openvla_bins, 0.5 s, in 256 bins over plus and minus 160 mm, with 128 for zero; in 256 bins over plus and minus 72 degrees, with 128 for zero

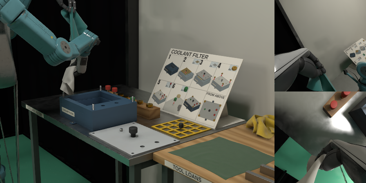R -324 -113 1958, -64 16 75, 13 99 -9, 0, tips 9 34 125, 21 45 122, 4 51 123. L -327 -402 1921, 51 85 9, -80 51 -30, 0, tips 4 -43 122, 20 -38 120, 5 -56 128. Base. Camera 511, 0 -97 -24

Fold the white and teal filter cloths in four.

128 132 129 119 131 140 0 128 128 128 128 128 128 128 128 128 128 128 128 128 128 128 0 128 128 128 128 128 128 128 128 128 128 128 128
